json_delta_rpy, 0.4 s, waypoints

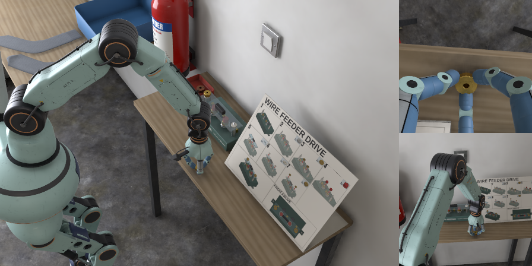R 436 -228 23, 0 0 -100, 37 93 0, 20, tips 0 -17 146, 16 9 146, -16 10 145. Base. Camera -75 -1178 1361, 32 60 -73, 88 -47 1

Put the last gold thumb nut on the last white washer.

{"arm": {"position": {"x": 32.2, "y": 14.4, "z": 58.7}, "rotation": {"roll": -0.4, "pitch": 0.2, "yaw": 18.3}, "grip": 0.04, "thumb": {"thumb_x": 0.0, "thumb_y": 14.1, "thumb_z": -7.0}, "index": {"index_x": -18.1, "index_y": -10.0, "index_z": -10.0}, "middle": {"middle_x": 16.1, "middle_y": -10.1, "middle_z": -9.4}}}
